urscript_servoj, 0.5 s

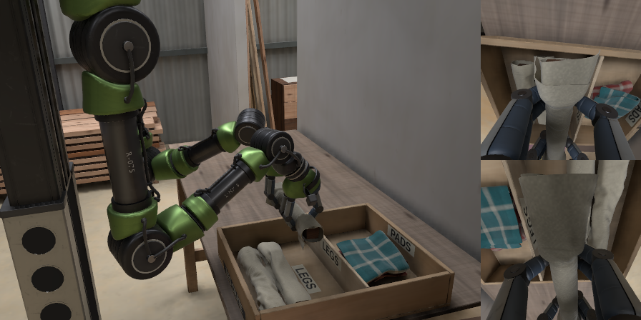R joints -18 -6 125 -8 -77 -161, 460 -103 155, 4 10 -99, -100 0 -4, 1, tips 0 -10 143, 12 7 145, -12 10 145. L joints -32 -1 120 -17 -80 -149, 457 9 156, 3 -10 -99, 100 -1 3, 0, tips 0 10 143, 12 -4 145, -12 -5 145. Torso joints 727. Base. Camera 90 -992 685, 23 91 -35, 96 -26 -4
servoj([-0.3098, -0.1098, 2.1873, -0.1330, -1.3472, -2.8186]) # right
rq_move(253) # right
set_thumb([0.000, -0.010, 0.143]) # right
set_index([0.012, 0.007, 0.145]) # right
set_middle([-0.012, 0.010, 0.145]) # right
servoj([-0.5643, -0.0131, 2.0871, -0.2975, -1.3915, -2.6009]) # left
rq_move(255) # left
set_thumb([0.000, 0.010, 0.143]) # left
set_index([0.012, -0.004, 0.145]) # left
set_middle([-0.012, -0.005, 0.145]) # left
set_torso([0.727])
set_base([0.000, 0.000, 0.0000])

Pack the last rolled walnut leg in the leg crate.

servoj([-0.3099, -0.1089, 2.1872, -0.1329, -1.3479, -2.8187]) # right
rq_move(255) # right
set_thumb([0.000, -0.006, 0.141]) # right
set_index([0.012, 0.004, 0.143]) # right
set_middle([-0.012, 0.005, 0.143]) # right
set_thumb([0.000, 0.005, 0.141]) # left
set_index([0.012, 0.000, 0.143]) # left
set_middle([-0.012, -0.001, 0.143]) # left
set_base([-0.001, -0.021, 0.0000])
